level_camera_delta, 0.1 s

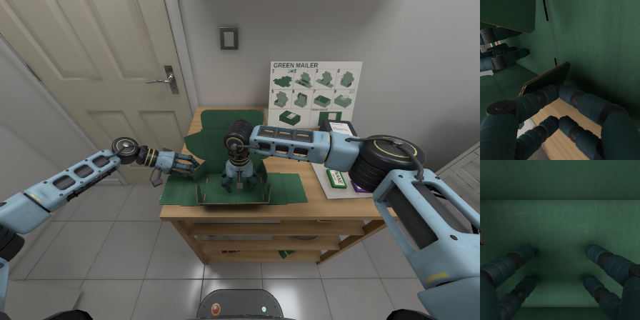R -2 485 328, 0 100 0, -100 0 -3, 50, tips 19 -33 131, 19 33 131, -19 33 131, -19 -34 131. L -168 467 385, 81 56 14, -58 80 17, 0, tips 19 5 131, 19 -8 130, -19 -8 130, -19 6 130. Base. Head 0 47. Camera 502, 0 73 68, 100 0 0

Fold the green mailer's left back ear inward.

R501507500500500500485t501502500i500496500m500500500r500498500 L523501482500501500500t500498499i500503499m500502499r500498499 E501500
